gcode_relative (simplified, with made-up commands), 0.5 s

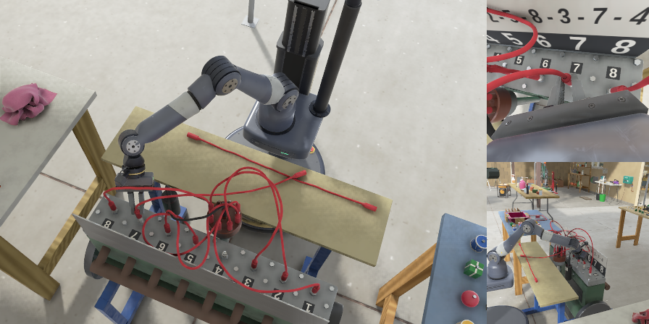R 682 -256 117, 58 27 -77, 42 -91 0, 16. Base. Camera 1100 217 1419, -47 -15 -87, -37 93 4

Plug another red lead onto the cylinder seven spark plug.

G91 G1 X-0.3 Y-0.1 Z-29.0 A0.0 B0.0 C0.0 S0.0
